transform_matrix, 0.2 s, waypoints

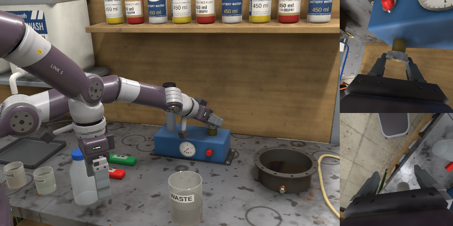R 348 -26 191, 0 0 -100, 0 100 0, 94. L 817 243 141, 79 23 -56, -28 96 0, 53. Camera 234 -719 619, 37 85 -37, 91 -42 -5
right matrix: -1.000 -0.001 0.000 0.348 -0.001 1.000 0.000 -0.026 0.000 0.000 -1.000 0.191; gripper: 0.094
left matrix: -0.541 -0.283 0.792 0.817 -0.160 0.959 0.234 0.243 -0.826 0.000 -0.564 0.141; gripper: 0.053

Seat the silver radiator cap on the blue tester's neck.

right matrix: -1.000 -0.001 -0.001 0.350 -0.001 1.000 -0.001 -0.026 0.001 -0.001 -1.000 0.191
left matrix: -0.542 -0.283 0.791 0.819 -0.160 0.959 0.234 0.244 -0.825 0.000 -0.565 0.139; gripper: 0.040
